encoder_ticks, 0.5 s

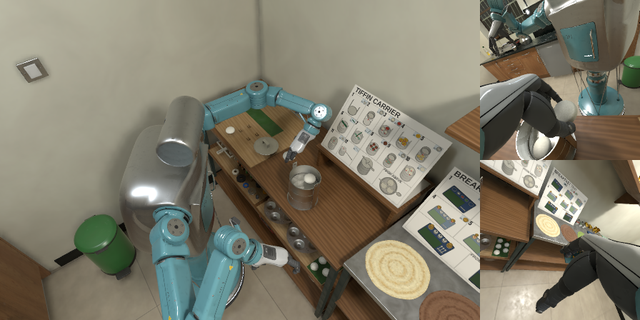R joints 63 74 -15 140 80 -102 53, 401 -313 1052, 0 0 -100, 100 0 0, 96, tips 15 -12 123, 21 106 124, 4 106 125. L joints 105 34 -93 69 135 -101 -71, 481 192 968, -32 14 -94, 44 90 -2, 29, tips 15 -15 124, 15 -75 125, 6 -44 67. Torso joints 227. Base. Camera 389 -669 1947, -9 65 -75, 100 4 -9
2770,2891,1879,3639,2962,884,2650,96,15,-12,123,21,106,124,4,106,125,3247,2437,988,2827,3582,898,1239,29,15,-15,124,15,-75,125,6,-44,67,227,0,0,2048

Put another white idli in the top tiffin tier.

2772,2890,1880,3639,2963,883,2651,96,15,-12,123,21,106,124,4,106,125,3243,2277,992,2622,3570,853,1192,15,15,-21,124,15,-70,125,6,-44,68,226,0,0,2048
